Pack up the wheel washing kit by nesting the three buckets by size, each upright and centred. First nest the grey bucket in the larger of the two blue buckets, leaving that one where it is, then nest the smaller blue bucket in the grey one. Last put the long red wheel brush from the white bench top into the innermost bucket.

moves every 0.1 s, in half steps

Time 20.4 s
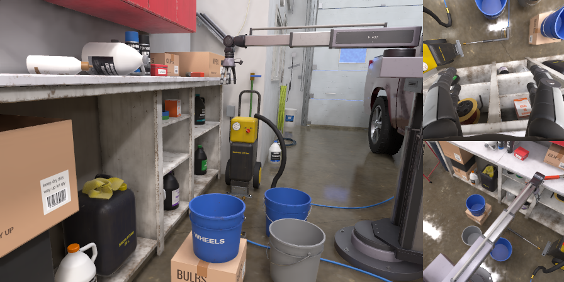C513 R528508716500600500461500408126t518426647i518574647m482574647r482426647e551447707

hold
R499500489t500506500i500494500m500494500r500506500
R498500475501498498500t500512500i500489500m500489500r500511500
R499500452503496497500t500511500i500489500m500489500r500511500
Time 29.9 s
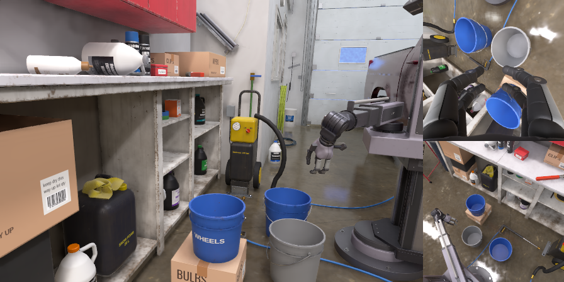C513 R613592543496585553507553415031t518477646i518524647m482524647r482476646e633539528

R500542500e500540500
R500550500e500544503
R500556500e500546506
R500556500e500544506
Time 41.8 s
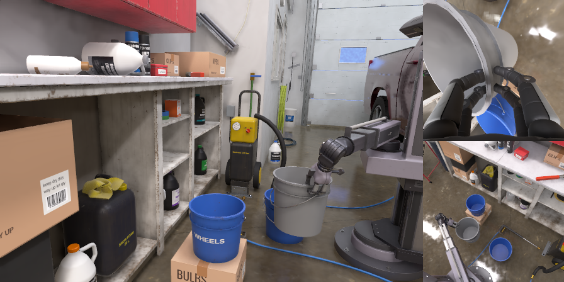C513 R613617542496585553507553415001t518491646i518508646m482504646r482489647e634565527

hold
hold
hold
R501494514
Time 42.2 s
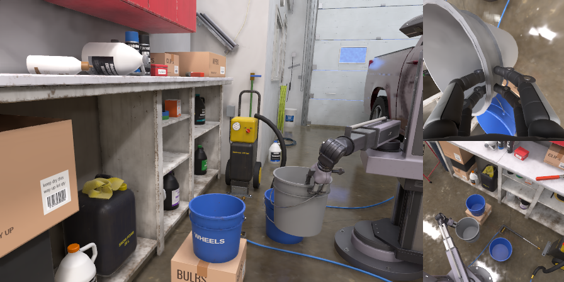C513 R613617542496585553507553415001t518491646i518508646m482504646r482489647e634565527

R503494534
R508492556506502502500
R509492573507504501500
R509494589507504501500i499462473m499468477r499538473
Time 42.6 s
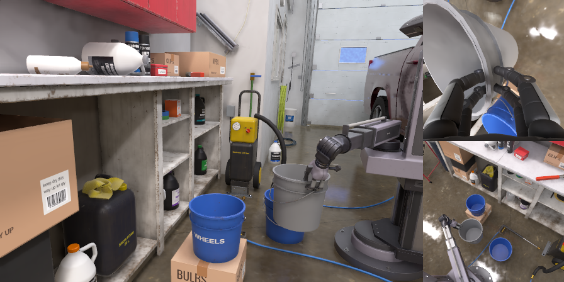C513 R615617555497585553505553415001t518491646i518508646m482504646r482489647e635565537

R509494601506504500500
R511492606504506501500i499462473m499468477r499539473
R508492606506506502500i499462474m499468478r499538474
R508494606506508502500i499462474m499468478r499539474
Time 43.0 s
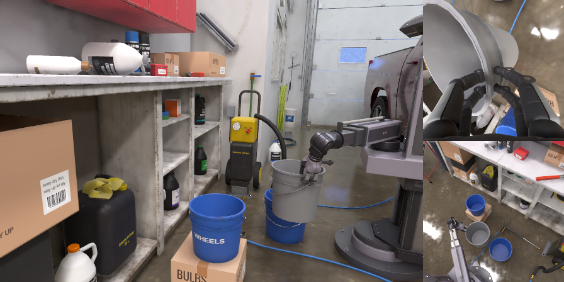C513 R617617578499585553501553415001t518491646i518508646m482505646r482489647e638565557

R508494606507508501500i499462473m499468478r499539473
R506492605506508500500
R503492605506508500500
R504492608507510501500
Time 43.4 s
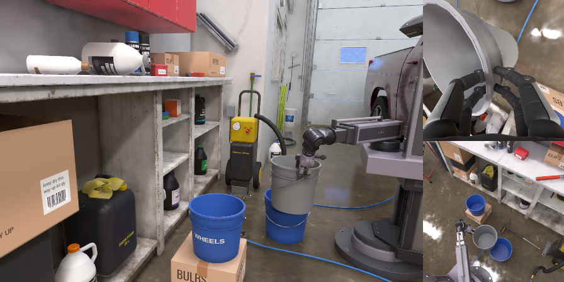C513 R618617600502585553496553415001t518491646i518508646m482505646r482489647e639565577

R505492606506510502500
R503492605506510502500
R503492605506510500500
R504492608506510500500
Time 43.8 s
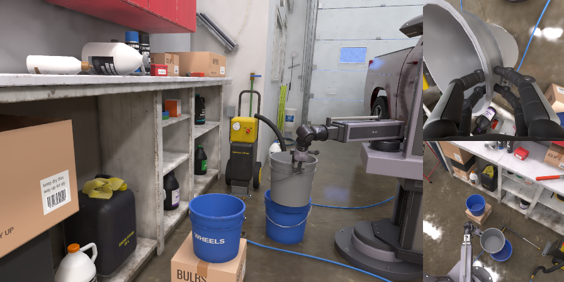C513 R619617620506585552490553416001t518491646i518508646m482505646r482489647e639565597

R505492603506508500500
R502492593507508501500t501525485i499462473m499468478r499539473
R501492579507508501500i499462473m499468478r499539473
R501492561i499462473m499468478r499539473
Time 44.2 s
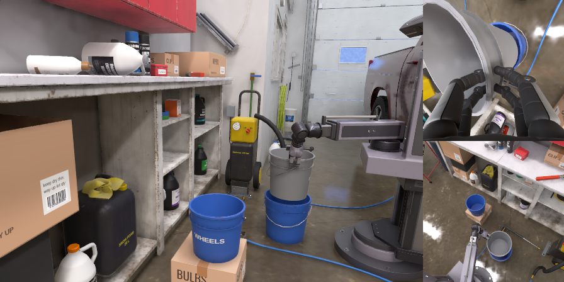C513 R620617642509585552484553417001t518491646i518508646m482504646r482489647e639565614

R501494543506502500500i499462473m499468478r499539473
R502494520506502500500i499462473m499468478r499539473
R500494506i499462473m499468478r499539473
Ri499462473m499468478r499539473
Ri499462473m499468478r499539472
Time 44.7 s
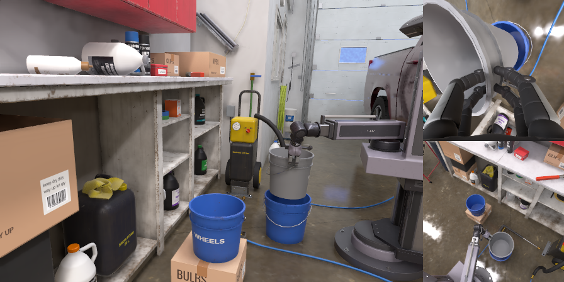C513 R620617647510585552483553417001t518491646i518508646m482504646r482489647e639565618

Ri499462473m499468479r499539473
R501498498i499462473m499468479r499539473
R501508498i499462473m499468479r499539473e497510497
R500518500i499462473m499468479r499539473e497522497
